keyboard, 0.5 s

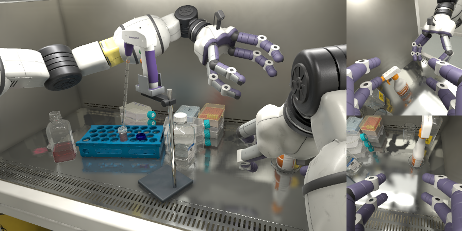R 244 350 507, 13 76 63, 98 0 -20, 95, tips 30 -60 235, 29 61 234, -29 61 235, -29 -61 234. L 234 197 708, 56 42 -72, -83 25 -49, 127, tips 29 76 235, 29 -76 235, -29 -76 235, -29 76 235. Camera 501, -2 41 91, 100 5 0

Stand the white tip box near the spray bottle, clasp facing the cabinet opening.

L> a48 f15 w51 i2 q11 j9
